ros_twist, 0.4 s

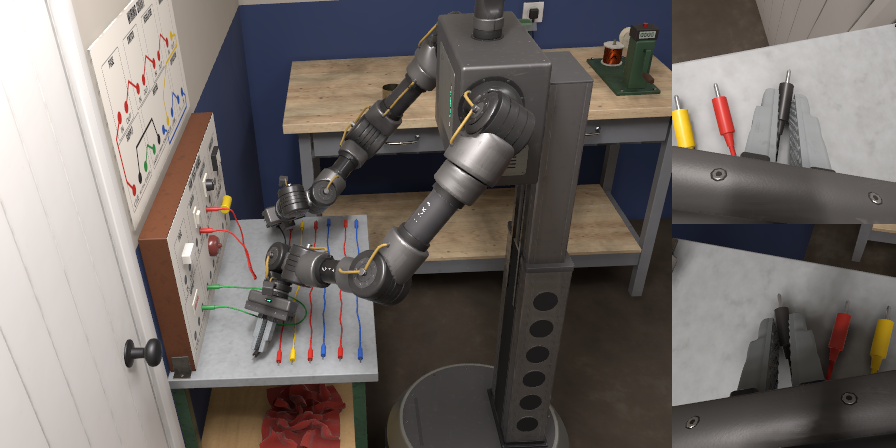R 578 -258 35, 32 -62 -72, -89 -45 -2, 11. L 584 261 31, 32 62 -71, 90 -44 1, 11. Base. Camera 358 1449 1128, 2 -84 -54, -100 0 -5

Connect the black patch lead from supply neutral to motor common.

right_twist: {linear: {x: -0.199, y: 0.017, z: 0.082}, angular: {x: 0.15, y: 0.06, z: 0.44}}
right_gripper: {position: 0.000}
left_twist: {linear: {x: -0.151, y: -0.015, z: 0.076}, angular: {x: -0.09, y: 0.02, z: -0.41}}
left_gripper: {position: 0.000}
cmd_vel: {linear: {x: 0.000, y: 0.000}, angular: {z: 0.000}}
